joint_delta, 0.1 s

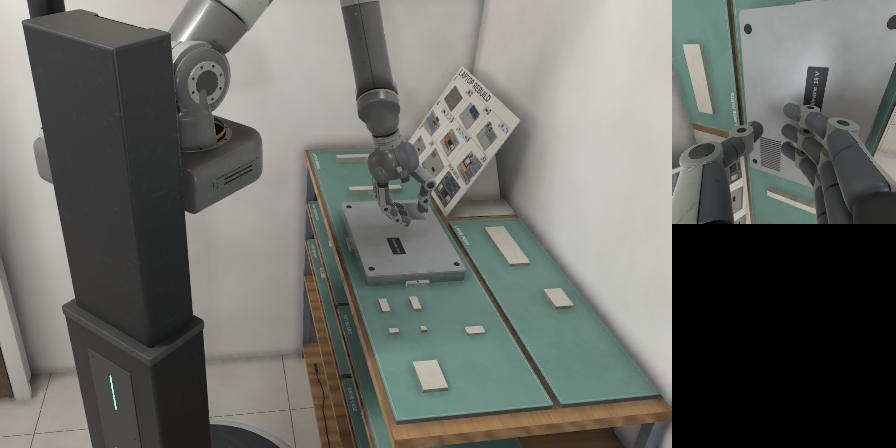R joints 10 45 -9 123 -138 4 -14, 524 -196 101, 21 -22 -95, -66 69 -31, 24, tips 0 -41 176, 30 7 178, 0 7 178, -30 7 178. Torso joints 923. Base. Camera -670 -773 837, 72 46 -51, 56 -83 5

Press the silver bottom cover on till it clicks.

R500500500500500500500495t500505500i500500500m500500500r500500500 B500500500
